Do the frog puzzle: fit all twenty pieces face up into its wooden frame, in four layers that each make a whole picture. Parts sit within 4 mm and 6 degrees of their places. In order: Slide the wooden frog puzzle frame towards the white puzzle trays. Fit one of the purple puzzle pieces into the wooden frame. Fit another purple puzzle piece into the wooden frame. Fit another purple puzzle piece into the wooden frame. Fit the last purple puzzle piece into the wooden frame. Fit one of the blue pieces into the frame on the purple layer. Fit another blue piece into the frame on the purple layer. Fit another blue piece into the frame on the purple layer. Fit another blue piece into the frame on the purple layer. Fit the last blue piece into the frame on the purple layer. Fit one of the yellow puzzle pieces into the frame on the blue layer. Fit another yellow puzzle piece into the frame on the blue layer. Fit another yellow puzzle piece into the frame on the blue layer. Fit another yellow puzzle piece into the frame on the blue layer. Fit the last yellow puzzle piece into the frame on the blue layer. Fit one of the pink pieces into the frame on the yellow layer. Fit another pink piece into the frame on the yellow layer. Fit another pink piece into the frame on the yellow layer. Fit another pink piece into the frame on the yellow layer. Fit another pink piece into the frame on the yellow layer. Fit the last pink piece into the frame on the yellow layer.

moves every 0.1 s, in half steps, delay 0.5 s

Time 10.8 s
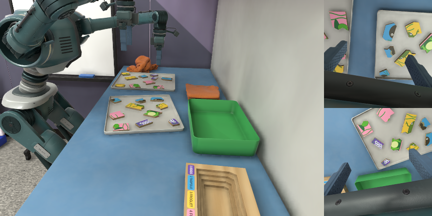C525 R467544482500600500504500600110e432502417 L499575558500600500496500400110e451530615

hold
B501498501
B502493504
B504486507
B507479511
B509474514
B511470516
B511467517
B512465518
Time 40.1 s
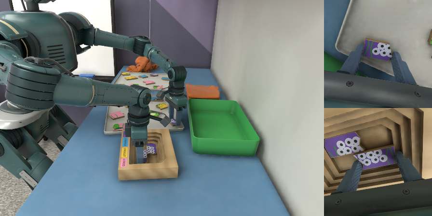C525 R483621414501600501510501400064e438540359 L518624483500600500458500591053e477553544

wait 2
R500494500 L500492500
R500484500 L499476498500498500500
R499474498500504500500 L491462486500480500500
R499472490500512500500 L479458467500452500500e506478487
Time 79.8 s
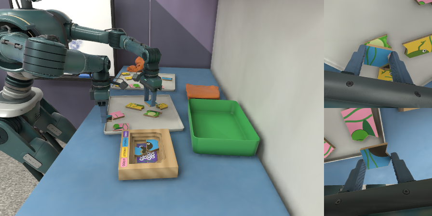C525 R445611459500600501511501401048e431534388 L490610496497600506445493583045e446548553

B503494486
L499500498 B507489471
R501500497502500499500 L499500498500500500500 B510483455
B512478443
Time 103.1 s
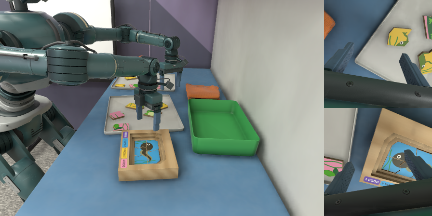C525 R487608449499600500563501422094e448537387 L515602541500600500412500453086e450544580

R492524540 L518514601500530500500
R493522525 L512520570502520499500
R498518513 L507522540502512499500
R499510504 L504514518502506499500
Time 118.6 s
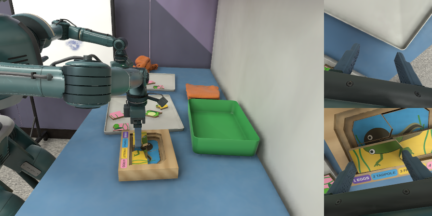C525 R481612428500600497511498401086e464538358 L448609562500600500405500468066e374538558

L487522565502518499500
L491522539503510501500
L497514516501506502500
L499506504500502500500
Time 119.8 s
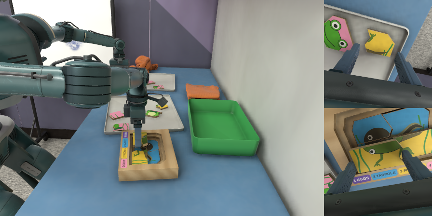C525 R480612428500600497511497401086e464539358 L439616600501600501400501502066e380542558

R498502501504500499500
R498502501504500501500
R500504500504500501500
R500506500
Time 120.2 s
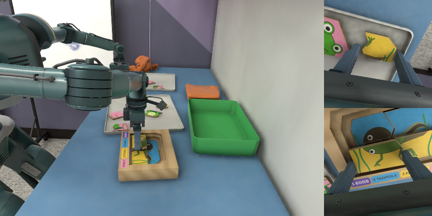C525 R480616428499600496511497401086e464540360 L439623600501600501400501503066e381543558

R498504501502500499500
hold
hold
R500500500500500500510
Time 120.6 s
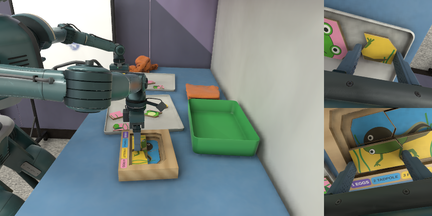C525 R480616429499600499511499401086e464541358 L439623600501600501400501503060e381543558

R500498500500500500504
hold
hold
R500498500 L500498500
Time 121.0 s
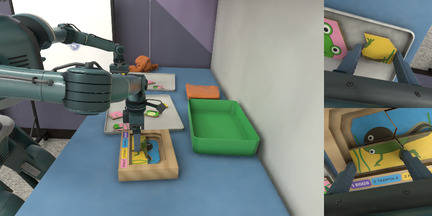C525 R480617429500600500511500401086e464541358 L439623600501600501400501503060e381543558

R499490498 L499484498
R501480496 L502470493
R501476489500504500500 L512464465500492500500
R502476480500510500500 L521464430500482500500
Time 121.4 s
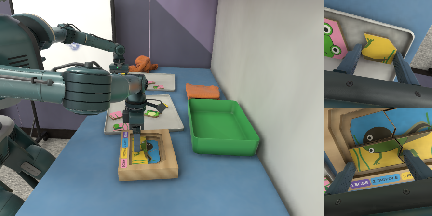C525 R479617429500600500511500401090e464541358 L439623600501600501400501503060e381543558

R503478465500518500500 L529468402500474500500
R504480453500524500500 L533476386499470498500
R504482440501528502500 L535482380499470498500
R505484431500532500476 L535484380499468498500
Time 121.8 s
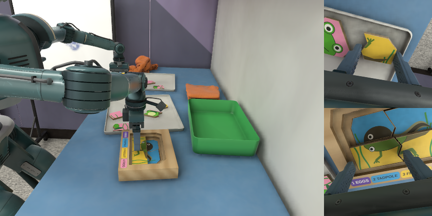C525 R479614428500600500511500401090e464540356 L439619599501600501400501502060e379541558

R506488427500536500500 L536486379499468498500
R507492424500536500500 L536488379499468498500
R507492424498538501500 L538488376497468499500
R507494424498538501500 L536488379497468499500
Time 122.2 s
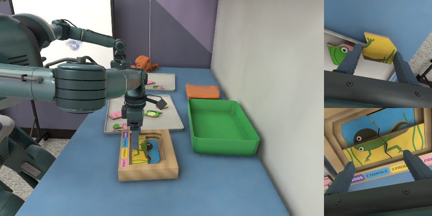C525 R480610420500600500497500400090e462537347 L446614578502600502401502483060e375538558

R504496423500536500500 L536492379499466498500
R506498420500536500500e464492442 L536492379499466498500e572532487
R506500422500538500500 L536492379497468499500e577530484
R505502425500538500500 L536494379497468499500e581530478
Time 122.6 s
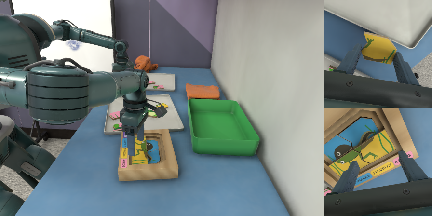C525 R481607404500600501471501404066e457535333 L453611552502600502408503461060e380541558

R505504425500536500500 L536496377497468499500
R506506427498534501500 L536494379499468498500
R506510433498532501500 L536496379497468499500
R504512442500528500500 L536496379497468499500
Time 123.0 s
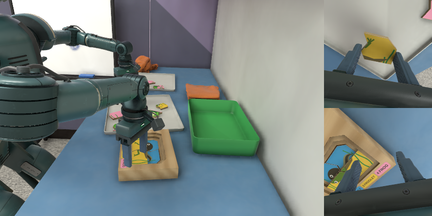C525 R483606388500600500446500416066e449534320 L461609526503600502420504441060e394548556

R504514453500522500500 L536496379497468497500
R503516463500518500500 L536498377497466497500
R503514478500512500500 L536498377497466499500
R501512489 L536498377497468499500e579512405
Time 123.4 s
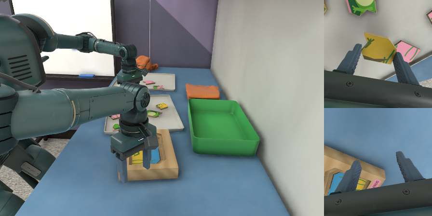C525 R484607373500600500426500433066e441535311 L469608500503600502435504424060e414556547

R501508496 L538500376497468499500e570506399
L536502379497468497500
L536502377497468497500
L536504377497470499500
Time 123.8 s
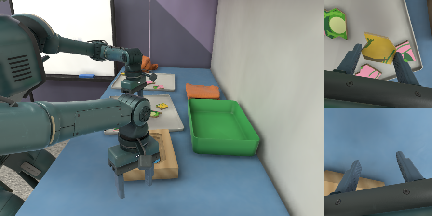C525 R484610363500600501416500446066e437537307 L477607474504600502455503411060e433562530

L538506376497470499500
L536508379495470497500
L532512391495472497500
L529516407497476499500
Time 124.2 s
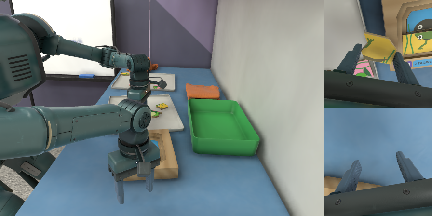C525 R485612362500600501416500446066e437537307 L485607448505600502477503403060e446563508

L521518434497482499500
L513518462499490498500
L508514485499496498500
L503506495
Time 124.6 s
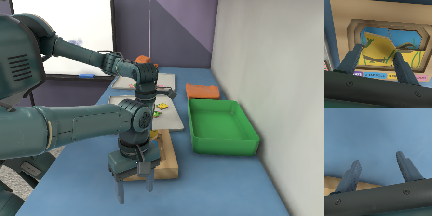C525 R485612362500600500416500446066e437537307 L493609422505600501499501400060e451563483

hold
hold
hold
hold
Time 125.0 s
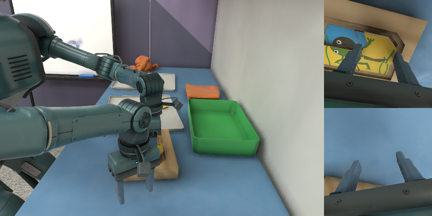C525 R485612362500600500416500446066e437537307 L496612410506600502511501401060e451562471

hold
hold
hold
L500512500
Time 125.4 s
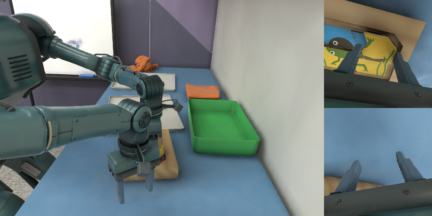C525 R485612362500600501416500446066e437537307 L497612410507600501511501401060e451562471

L497522497
L497522497
L499514498
L499510498501500502500
L497504497
L497502497499500504500
L497502499498500507500
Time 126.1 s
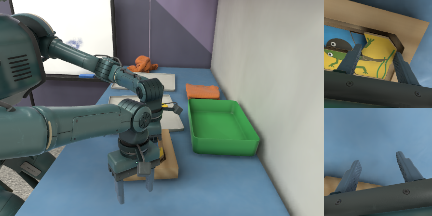C525 R485612362500600501416500446066e437537307 L496616410507600502511501401060e450564471

L499504498499500509500
L499504498500500506500
L500502500
hold
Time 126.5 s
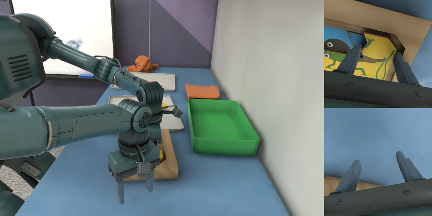C525 R485612362500600501416500446066e437537307 L496617409505600502511501401060e450564470

hold
L500502500501500502510
L500500500501500502504
hold
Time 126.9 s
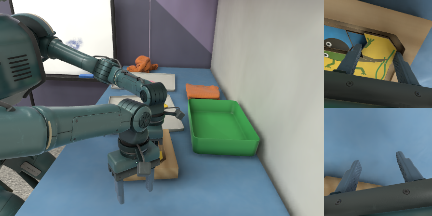C525 R485612362500600501416500446066e437537307 L496617409501600501511501401060e450564468

hold
R501496502 L500496500
R499490504 L501486502e506486506
R502484512 L499476515499496498500e509490522
R503482522 L493470538501490497500e507498548
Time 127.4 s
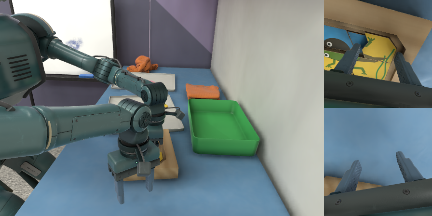C525 R485612362500600500416500446066e437537307 L496617409500600501511501401064e450564468

R506480538 L485472570500480500500e504508578
R506482551 L480476599500472500500
R509484560e538488538 L476482619500468500500
R510486570e543488547 L472486627500466500500
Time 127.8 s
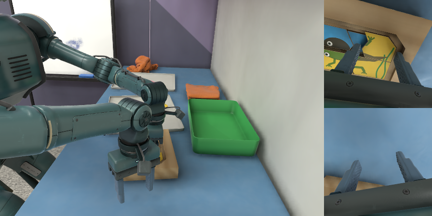C525 R485610363500600501416500446066e437536308 L496616409500600501511501401064e451562470

R513488578e545490555 L470490629501466502492
R511490579 L470494629501464502500e462502615
R513492578 L472494629503464501500e455482615
R511494580 L470496629502464499500e445484610
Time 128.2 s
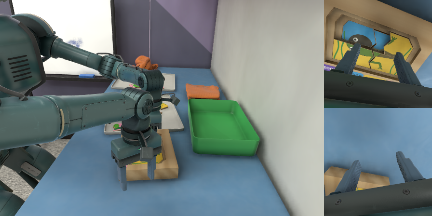C525 R486606372500600500416500446066e443535313 L492610425501600501526501404064e450565490

R511496580 L470496629500466500500e436490601
R511498579 L470498629501466502500e429492592
R513500578 L472498627501466502500e425484585
R511500580 L472500627500464500500
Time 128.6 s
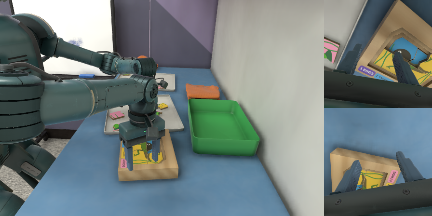C525 R488604387500600500416500446066e453533325 L486608452501600501550500413056e442565515

R511500580 L470500627500464500500
R511502579 L470500627500466500500
R513506578 L471502625501466502500
R513508578 L471504625501466502500
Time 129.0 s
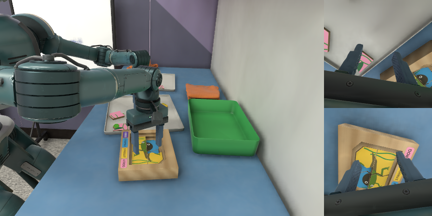C525 R491603404500600500416500446066e460533340 L480607480500600501570501429056e427563536

R513508578 L472504627502466499500
R511510579 L472504627502466499500
R509514573 L472506627500466500500
R510516564 L472506627500464500500
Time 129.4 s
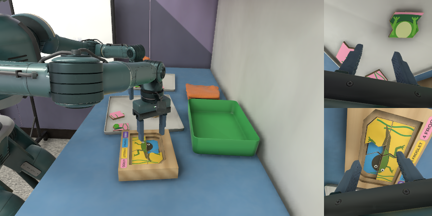C525 R493604421500600500416500446066e464535356 L473607506500600500586500449056e409558549

R509518554 L472508627500464500500
R505520542 L471510625500466500500
R505520528 L471512625500466500500
R503516516 L473512624500466500500
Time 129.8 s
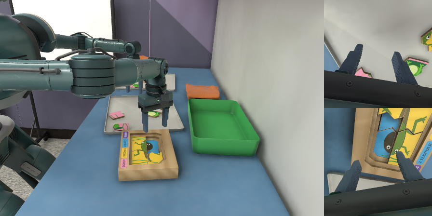C525 R496606438500600500416500446066e465538373 L467608533500600501596500473056e394551556

R502512508 L475516617500468500500
L477520604500470500500
L480524582500478500500
L488524552502486499500
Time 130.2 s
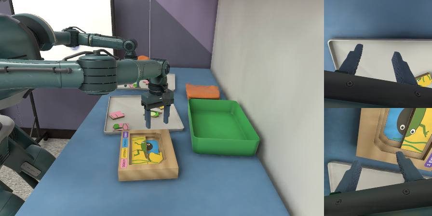C525 R497610448500600500416500446066e463541383 L461610561500600500600500498056e385546558

L494518527502492499500
hold
L501502502
hold
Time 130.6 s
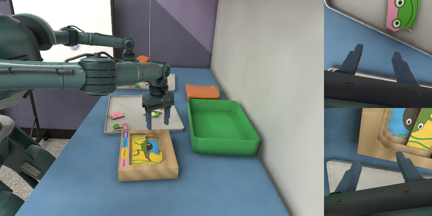C525 R498612450500600500416500446066e462543385 L455613585500600500598500521056e386547557

hold
B500501500
B501505501
B503510503
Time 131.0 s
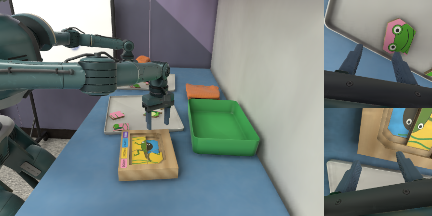C525 R498612450500600500416500446066e462542385 L454616590501600501596499526056e387548557

B504515505
B505519506
B507524507
B508528508
B508531509
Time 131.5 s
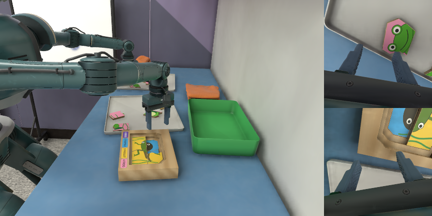C525 R498611451500600500416500446066e463542387 L454616591501600501596499526056e387548559

B509534510
B510536511
B510537512
B510538512
